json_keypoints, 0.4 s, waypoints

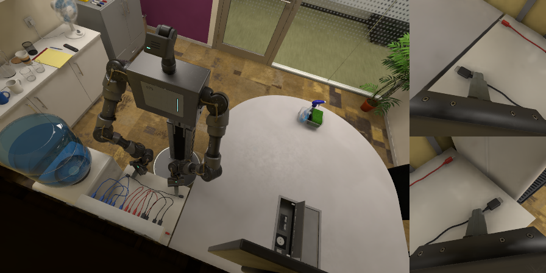R 381 -161 773, 62 -33 -71, -47 -88 0, 0. L 387 171 773, 64 31 -71, 44 -90 0, 0. Base. Camera 702 331 2128, -52 -8 -85, -33 94 11
{"right": {"points": [306.5, -121.7, 858.0, 385.7, -152.6, 772.7, 376.2, -170.2, 772.7]}, "left": {"points": [310.8, 133.7, 857.9, 391.5, 162.2, 773.3, 382.7, 180.1, 773.2]}, "base": [0.0, 0.0, 0.000]}

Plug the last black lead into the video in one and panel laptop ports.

{"right": {"points": [312.0, -114.6, 881.9, 394.1, -144.2, 795.4, 361.8, -186.2, 795.4]}, "left": {"points": [317.3, 124.4, 882.7, 399.7, 152.9, 796.1, 367.9, 195.2, 795.9]}, "base": [-0.1, 0.0, 0.000]}
